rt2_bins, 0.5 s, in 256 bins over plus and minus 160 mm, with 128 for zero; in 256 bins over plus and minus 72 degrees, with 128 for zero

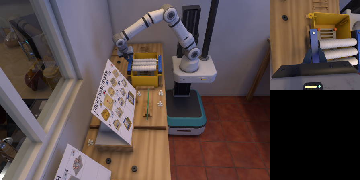R 192 -480 169, -34 22 -91, -1 97 24, 23. Base. Camera 1406 -283 964, -73 -11 -67, -8 99 -8

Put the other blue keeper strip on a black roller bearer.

0 128 128 119 128 128 128 255 128 128 128
